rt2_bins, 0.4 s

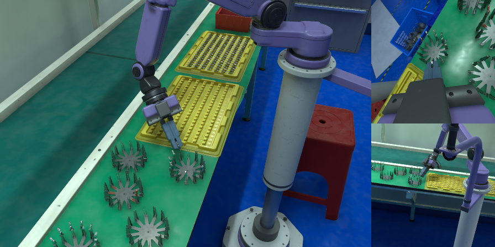R 434 -110 52, 11 69 -71, 91 -36 -21, 4. Camera 904 396 673, -55 -55 -62, -71 71 0

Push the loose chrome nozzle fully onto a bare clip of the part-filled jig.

0 129 128 129 95 142 137 254
